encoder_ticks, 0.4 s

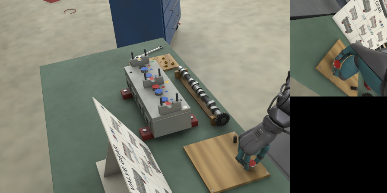R joints -42 83 228 -34 -62 46, 680 458 12, 1 -19 -98, 100 5 0, 25, tips 15 27 122, 24 68 123, 6 66 123, -9 31 77, -18 32 68. Torso joints 626. Base. Camera 1156 1193 850, -19 -82 -55, -95 29 -12
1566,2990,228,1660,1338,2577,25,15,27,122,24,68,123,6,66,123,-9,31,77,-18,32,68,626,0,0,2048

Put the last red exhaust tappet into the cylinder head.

1566,3012,225,1666,1320,2563,9,16,41,117,23,61,121,6,60,120,-9,30,72,-16,30,62,626,0,0,2048
